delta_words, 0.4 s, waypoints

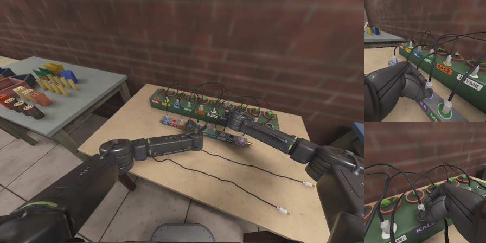R 264 503 540, -31 67 68, 88 -6 46, 3, tips 14 27 104, 14 47 105, 6 37 53, -9 36 47, -18 35 43. L 85 546 480, 51 65 55, 68 8 -73, 3, tips 14 -28 104, 13 -49 105, 6 -38 53, -8 -36 47, -18 -35 43. Base. Camera 1409, 0 73 68, 100 0 0

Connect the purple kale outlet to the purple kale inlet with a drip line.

R left 1 down 3 near 1 close 3t501521492i503480491r500499500l501499501 L right 1 down 4 close 3t501482493i504519492m500500500r500500499l501501501 B500500500
